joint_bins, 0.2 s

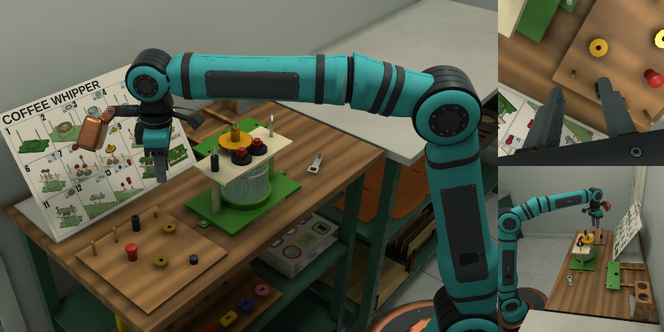R joints -48 12 80 0 89 -8, 540 536 156, 0 0 -100, -84 55 0, 34. Base. Camera -349 951 847, 66 -48 -58, -58 -81 0

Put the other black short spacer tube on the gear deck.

125 138 126 128 120 131 78 128 128 128
